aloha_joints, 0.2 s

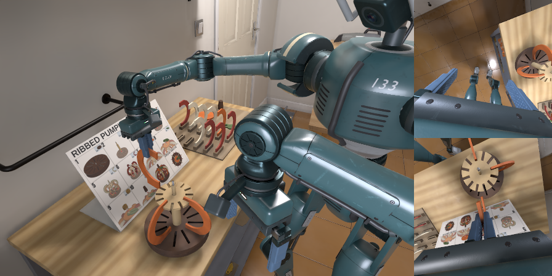R joints 79 50 -73 79 -94 97 94, 526 -313 256, -4 8 -100, 91 42 -1, 6. L joints 91 29 -78 93 -89 102 -116, 477 110 327, 0 0 -100, 0 -100 0, 110. Torso joints 470. Base. Camera 686 334 719, -41 -73 -54, -87 49 -1
[1.581, 0.513, -1.365, 1.626, -1.551, 1.781, -2.026, 1.00, 1.378, 0.865, -1.273, 1.385, -1.633, 1.695, 1.644, 0.05, 0.470, 0.000, 0.000, 0.000]

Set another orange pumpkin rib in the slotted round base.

[1.581, 0.512, -1.364, 1.626, -1.550, 1.782, -2.024, 1.00, 1.360, 0.775, -1.290, 1.248, -1.656, 1.661, 1.515, 0.00, 0.470, 0.000, 0.000, 0.000]
